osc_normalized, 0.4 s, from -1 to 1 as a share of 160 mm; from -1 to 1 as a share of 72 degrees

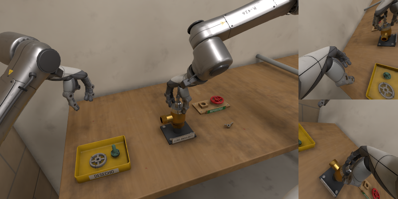R 535 42 126, 1 0 -100, 96 29 1, 41, tips 14 22 134, 26 79 135, 6 81 135, -11 43 66. L 594 352 192, 0 0 -100, -78 63 0, 39, tips 14 -23 134, 25 -78 135, 7 -79 135, -11 -44 71. Base. Camera 57 262 510, 81 -20 -55, -29 -96 -7

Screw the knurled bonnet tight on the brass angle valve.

[-0.001, 0.003, -0.001, 0.007, 0.003, -0.613, 0.49, 0.000, 0.000, 0.000, 0.000, 0.000, 0.000, 0.000, 0.000, 0.000, 0.000, 0.008, -0.024, 0.000, 0.002, 0.000, 0.000, 0.000, 0.000, 0.24, 0.000, 0.000, 0.000, 0.000, 0.000, 0.000, 0.000, 0.000, 0.000, 0.000, 0.000, 0.000, 0.000, 0.000, 0.000]
